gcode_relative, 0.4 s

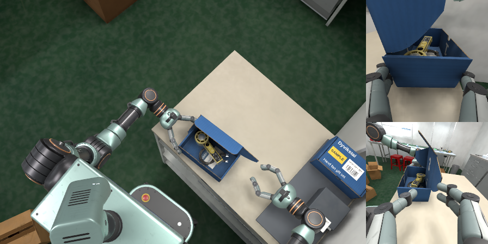R 463 -253 975, 17 95 -27, 97 -11 20, 39, tips 0 -29 145, 12 28 147, -12 28 146. L 447 46 862, -6 -95 -31, -100 6 -1, 125, tips 0 72 146, 12 -71 146, -12 -69 147. Base. Camera 157 -134 2234, 23 17 -96, 60 -80 0

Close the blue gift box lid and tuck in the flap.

T1 G91 G1 X64.9 Y-6.4 Z-9.2 A-1.1 B1.6 C1.2 S39.3
T2 G91 G1 X0.2 Y-0.1 Z-0.1 A0.0 B0.0 C0.0 S110.7
